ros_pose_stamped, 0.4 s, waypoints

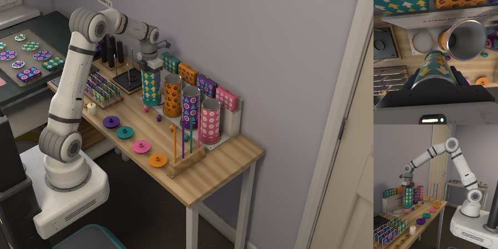R 571 152 173, 0 -1 -100, 0 -100 1, 73. Base. Camera -421 -1155 1359, 51 56 -66, 74 -67 0
pose: {position: {x: 0.5708, y: 0.1515, z: 0.1728}, orientation: {x: 1.000, y: 0.001, z: 0.001, w: 0.004}}
gripper: {position: 0.0728}
base: {forward: 0.0000, left: 0.0000, turn_left: 0.000}

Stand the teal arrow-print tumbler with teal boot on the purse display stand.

pose: {position: {x: 0.6306, y: 0.1984, z: 0.1434}, orientation: {x: 1.000, y: 0.000, z: 0.000, w: 0.000}}
gripper: {position: 0.0629}
